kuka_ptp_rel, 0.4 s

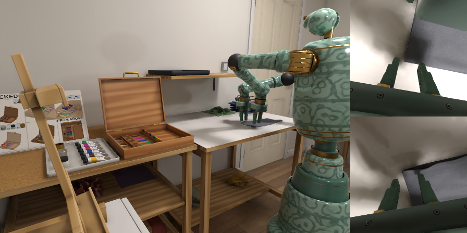R joints 78 -10 -93 52 107 -95 -88, 485 82 39, -6 2 -100, 0 -100 -2, 36. L joints 101 18 -128 114 92 -67 120, 376 85 42, 7 2 -100, 0 -100 -2, 36. Torso joints 334. Base. Camera -499 1245 397, 83 -51 -23, -52 -85 0

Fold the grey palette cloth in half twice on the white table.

R: PTP_REL {A1 -1.72, A2 -1.86, A3 -1.58, A4 -2.54, A5 -1.33, A6 -0.32, A7 0.39}
L: PTP_REL {A1 -1.62, A2 0.90, A3 0.11, A4 1.26, A5 -3.82, A6 1.55, A7 1.58}
